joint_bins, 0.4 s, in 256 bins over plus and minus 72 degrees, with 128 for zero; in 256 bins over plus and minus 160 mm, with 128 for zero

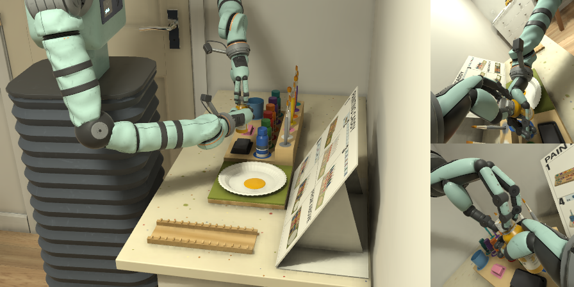R joints 11 13 -34 81 115 -34 -1, 398 43 157, -17 97 -16, 99 17 0, 0, tips 11 44 99, 18 40 102, 4 30 99. L joints 68 42 -86 105 70 -41 26, 403 0 204, 4 -3 -100, -33 94 -4, 14, tips 13 -24 104, 25 -46 104, 5 -55 106. Torso joints 388. Base. Camera 544 -1446 780, -13 89 -44, 99 13 -3

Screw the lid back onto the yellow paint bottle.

128 128 128 128 128 128 128 0 128 128 128 128 128 128 128 128 128 128 128 128 128 128 128 128 0 129 128 128 129 128 128 128 128 128 128 128 128 128
